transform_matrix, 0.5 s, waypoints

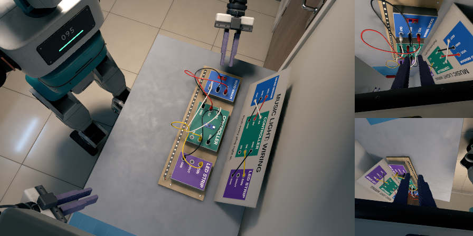R 500 -306 227, 24 62 -75, -97 10 -23, 20. L 532 343 170, 39 -66 -65, 84 54 -4, 21. Camera 732 -214 1071, -21 28 -94, 78 63 2
right matrix: 0.069 -0.968 0.240 0.500 -0.779 0.098 0.620 -0.306 -0.624 -0.230 -0.747 0.227; gripper: 0.020
left matrix: -0.380 0.839 0.389 0.532 0.526 0.542 -0.655 0.343 -0.761 -0.045 -0.647 0.170; gripper: 0.021

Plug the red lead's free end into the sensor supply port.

right matrix: 0.069 -0.969 0.239 0.500 -0.777 0.098 0.622 -0.306 -0.626 -0.228 -0.746 0.227; gripper: 0.060
left matrix: -0.470 0.849 0.243 0.497 0.598 0.508 -0.620 0.307 -0.650 -0.146 -0.746 0.224; gripper: 0.067
